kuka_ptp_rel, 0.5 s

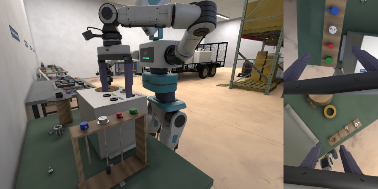R joints 102 70 -120 121 -96 72 84, 365 -321 184, -1 0 -100, -55 -83 1, 55. L joints 131 58 -122 94 -70 92 -123, 460 360 391, 0 0 -100, 44 -90 0, 128. Torso joints 399. Base. Camera 576 847 522, -40 -87 -28, -91 42 -2

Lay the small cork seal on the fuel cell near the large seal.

R: PTP_REL {A1 -7.72, A2 -2.03, A3 -3.26, A4 -1.85, A5 -7.66, A6 -8.38, A7 23.39}
L: PTP_REL {A1 -0.09, A2 0.02, A3 -0.03, A4 0.00, A5 -0.04, A6 -0.09, A7 -0.03}
